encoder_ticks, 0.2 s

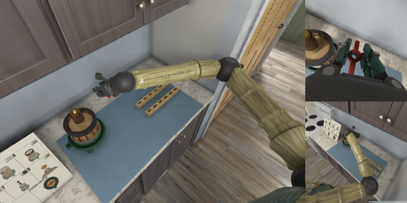R joints 84 37 100 102 44 71 60, 918 -73 291, 76 10 -65, 14 -99 2, 35. Torso joints 769. Base. Camera 336 187 923, 42 -46 -78, -74 -68 0
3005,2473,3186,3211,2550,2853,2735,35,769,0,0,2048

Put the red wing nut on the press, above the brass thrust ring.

3019,2422,3193,3196,2554,2881,2742,25,770,0,0,2048
